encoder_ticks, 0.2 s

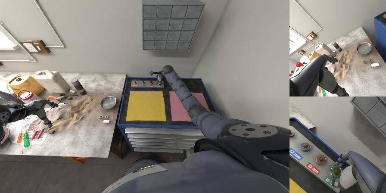R joints 32 25 -14 76 16 -69 23, 657 -351 991, 0 1 -100, 96 -27 0, 40, tips 15 17 124, 24 72 125, 6 73 125, -10 43 56, -22 42 51. L joints 18 50 -6 120 43 -87 26, 503 336 1126, 0 0 -100, -100 0 0, 96, tips 15 12 123, 24 -105 124, 6 -106 125, -10 -40 67, -21 -38 63. Torso joints 872. Base. Head -20 52. Camera 120 -25 1577, 58 -21 -79, -34 -94 0
2417,2335,1890,2911,2225,1261,2312,40,15,17,124,24,72,125,6,73,125,-10,43,56,-22,42,51,2251,2613,1977,3412,2536,1054,2346,96,15,12,123,24,-105,124,6,-106,125,-10,-40,67,-21,-38,63,872,0,0,2048,1821,2639

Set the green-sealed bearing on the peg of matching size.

2418,2334,1890,2909,2225,1261,2312,26,15,16,124,24,71,125,6,72,125,-10,43,56,-21,41,51,2274,2594,1947,3409,2515,1044,2358,81,15,0,124,24,-90,125,6,-94,125,-10,-40,66,-21,-40,59,872,0,0,2048,1821,2639
